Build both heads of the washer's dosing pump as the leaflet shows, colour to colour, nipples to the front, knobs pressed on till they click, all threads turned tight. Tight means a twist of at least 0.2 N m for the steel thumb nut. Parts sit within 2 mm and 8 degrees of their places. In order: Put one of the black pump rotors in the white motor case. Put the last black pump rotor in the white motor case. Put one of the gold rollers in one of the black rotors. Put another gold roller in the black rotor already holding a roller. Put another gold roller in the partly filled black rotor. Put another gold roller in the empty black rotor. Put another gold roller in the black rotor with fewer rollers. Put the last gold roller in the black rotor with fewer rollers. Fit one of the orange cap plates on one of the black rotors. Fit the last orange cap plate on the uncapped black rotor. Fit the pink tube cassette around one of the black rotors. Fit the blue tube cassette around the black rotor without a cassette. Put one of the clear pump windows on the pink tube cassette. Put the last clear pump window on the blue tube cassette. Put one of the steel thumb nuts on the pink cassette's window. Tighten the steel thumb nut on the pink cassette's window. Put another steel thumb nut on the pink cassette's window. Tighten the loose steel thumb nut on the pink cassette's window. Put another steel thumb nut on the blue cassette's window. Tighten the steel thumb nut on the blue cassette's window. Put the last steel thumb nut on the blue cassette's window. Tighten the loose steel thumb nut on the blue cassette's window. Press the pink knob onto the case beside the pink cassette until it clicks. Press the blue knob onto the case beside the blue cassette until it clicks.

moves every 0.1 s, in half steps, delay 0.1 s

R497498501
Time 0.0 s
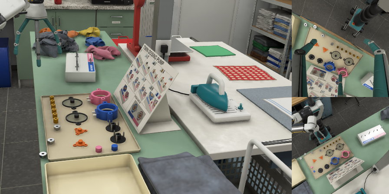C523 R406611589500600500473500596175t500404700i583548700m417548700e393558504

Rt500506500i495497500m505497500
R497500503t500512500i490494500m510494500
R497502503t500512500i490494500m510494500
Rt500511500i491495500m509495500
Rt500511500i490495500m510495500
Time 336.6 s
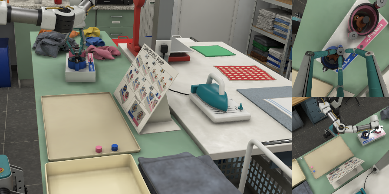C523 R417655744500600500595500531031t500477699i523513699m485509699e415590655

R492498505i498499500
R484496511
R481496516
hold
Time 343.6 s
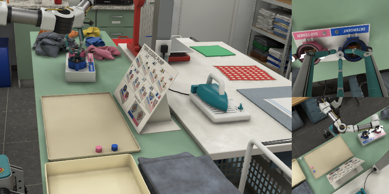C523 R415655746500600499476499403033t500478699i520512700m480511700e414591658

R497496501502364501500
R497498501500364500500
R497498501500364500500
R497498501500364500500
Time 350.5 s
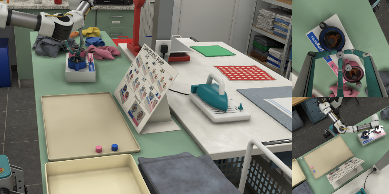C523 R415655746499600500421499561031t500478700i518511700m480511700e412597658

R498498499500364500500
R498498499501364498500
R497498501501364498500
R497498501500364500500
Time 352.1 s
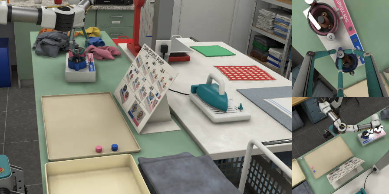C523 R415655745500600500581499441033t500477700i519511700m480512700e414588657

R496498502500364500500
R497498501500364500500
R497498501500364500500
R497498501500364500500
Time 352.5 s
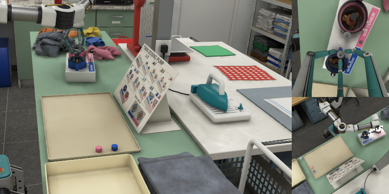C523 R415655746501600500599499517033t500477700i519511700m480512700e415586657

R497498501500364500500
R497498501500372500500
R497498501500410500500
R497498501500452500500
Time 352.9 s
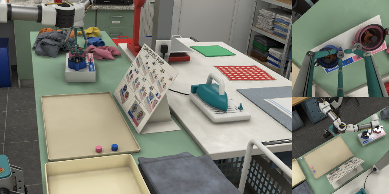C523 R415655746500600500559499581033t500477700i519511700m480512700e415585656

hold
hold
hold
Rt500503500i497498500m504498500
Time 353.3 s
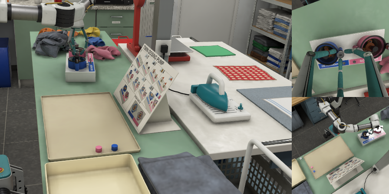C523 R415655746500600501548499588033t500477700i519511700m480512700e415585656

Rt500505500i495497500m506497500
Rt500505500m505497500
Rt500505500i495497500m506497500
Rt500505500i499500500m501499499
Rt500504498i494497498m507496497
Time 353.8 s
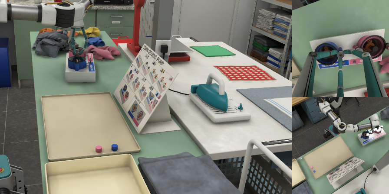C523 R415655746500600501548499588022t500483699i515509700m484509700e415585656

Rt500507497i489494496m512493495
Rt500511496i485491494m517490494
R497498501500506500500m516491494
R497498501500544500500
R497498501500588500500
R497498501500622500500t500507498i489496496m511493496e498512503
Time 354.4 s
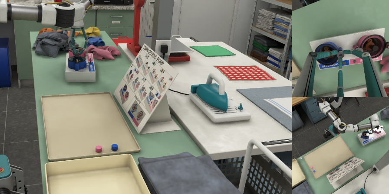C523 R415655746500600501559499581020t500484699i515507699m486510700e415585656

R497498501500634500500m509492496
R497498501500636500500i488498496
R497498501498636499500
R497498501498636499500
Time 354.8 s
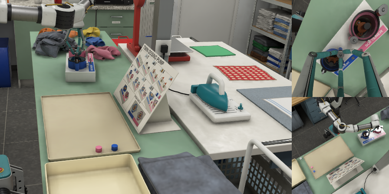C523 R415655746500600500598500518021t500483699i515507699m486510699e415587657

R497498501500638500500
R496498500500638500500
R497498498500638500500e497516501
R497498498500638500500i487498496m509491497
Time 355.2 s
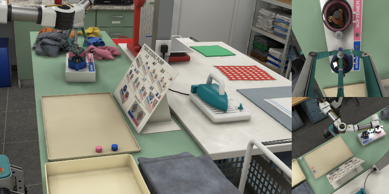C523 R415655746500600500581500441021t500483699i516507699m486510699e414588657

R496498500500638500500t500508497i485497495m510490496
R497498498498636499500t500509497i484497495m511490496
R496498500498636499500t500511497i483496495m513490495
R496498500498636499500
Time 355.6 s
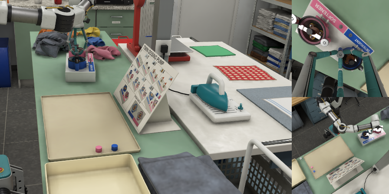C523 R415655746500600500514500401021t500483699i515507699m485508700e414590657

R494498499500638500500
R494498499500638500500
R494498499500638500500e496520502
R495498501500636500500
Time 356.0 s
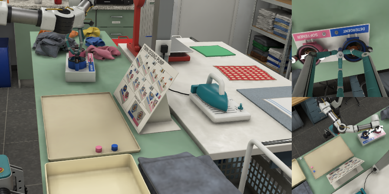C523 R415655746500600500438500421020t500483699i514507699m485508700e414592657

R495498501500636500500
R495498501500636500500
R495498501500638500500
R495498501500638500500
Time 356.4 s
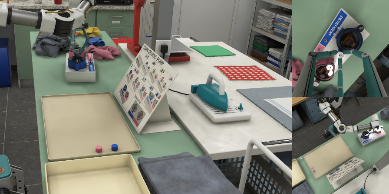C523 R415655745500600500401500489020t500483699i514507699m485508700e413595657

R495498501499638502500
R495498501499636502500e492522505
R496498502500636500500
R496498502500638500500
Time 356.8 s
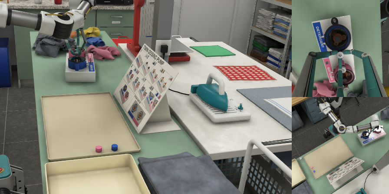C523 R415655745499600500423499564020t500483699i513507699m484508700e412598657

R497498501498630499500
R497498501500594500500
Rt500507498i489499497m511494496
R497498501500516500500
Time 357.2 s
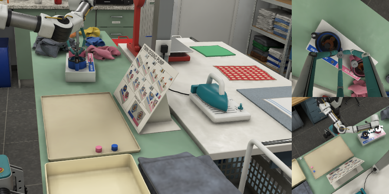C523 R415655746500600501481499598020t500483699i514508699m484508700e411601658

hold
Ri489498497m512492496
hold
R496498502500496500500t500504499i495499498m506496498
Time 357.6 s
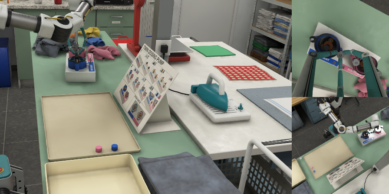C523 R415655745500600500484500599021t500483699i514509699m484509700e411601658

R496498502500488500500t500501500i499500500m500501500
R496498502500462500500t500499500i501500500m499501500
R497498501500424500500t500498500i501501500m499501500
R497498501500390500500t500498500i502501500m499501500
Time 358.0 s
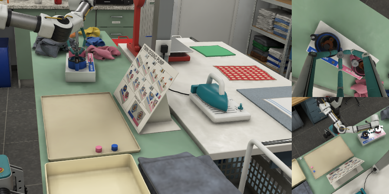C523 R415655746500600500465500594025t500481700i515509700m482510700e411600658

R497498501500372500500t500498500i503502500m498501500
R497498501500366500500t500497500i504502500m497502500
R498498499500366500500m498501500
R498498499500366500500
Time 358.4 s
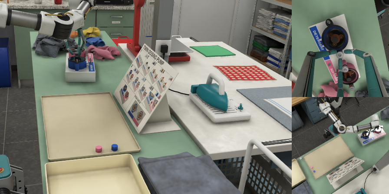C523 R415655746499600500410499544032t500478700i519511700m480511700e412596658

R500496500501366498500i501500500e504490498
R497496501500364500500m501500499
R496498502500364500500
R497498501500364500500
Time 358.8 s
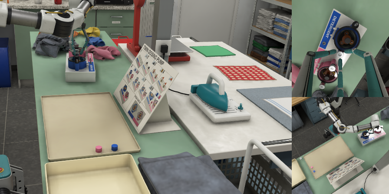C523 R415655745499600500406499467032t500478700i520511700m480511699e413594657

R497498501500366500500
R497498501500366500500
R497498501500366500500
R497498501502364501500
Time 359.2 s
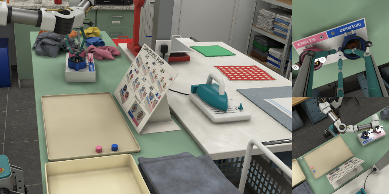C523 R415655745500600499457499410032t500478700i520511700m481511699e413591657

R497498501502364501500
R497498501500364500500
R496498500500364500500
R496498502500366500500
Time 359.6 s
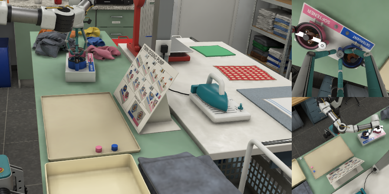C523 R415655745500600499534499406032t500478700i520511700m481511699e414589657

R497498501500366500500
R497498501500366500500
R497498501500364500500
R497498501500364500500
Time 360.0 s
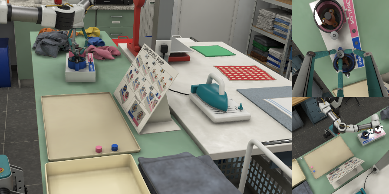C523 R415655745500600499591499458032t500478700i520511700m481511699e414587657

R497498501500364500500e500502500
R497496501500364500500
R497498501500366500500
R497498501500366500500
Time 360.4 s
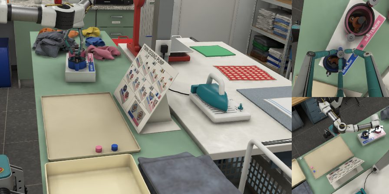C523 R415655745501600500594499535032t500478700i520511700m481511699e415587657

R497498501500366500500
R497498501500388500500
R497498501500430500500
hold
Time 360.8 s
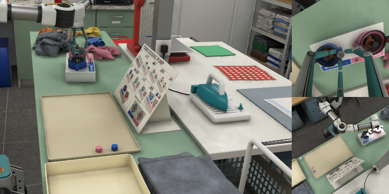C523 R415655746500600500552499586032t500478700i520511700m481511699e415585656

hold
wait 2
Rt500505500i495497500m504498500
hold
Rt500505500i495497500m504498500
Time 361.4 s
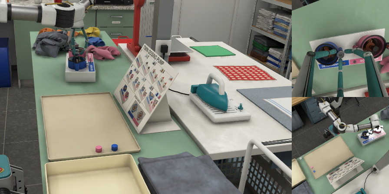C523 R415655746500600500549499587027t500481700i517510700m483510699e415585656

Rt500505500i495497500m504498500
Rt500503499i496498498m503498499
Rt500507497i491495496m509495497
Rt500511496i486492494m514492495
Rm514492495
R497498501500524500500i486492495
R497498501500566500500
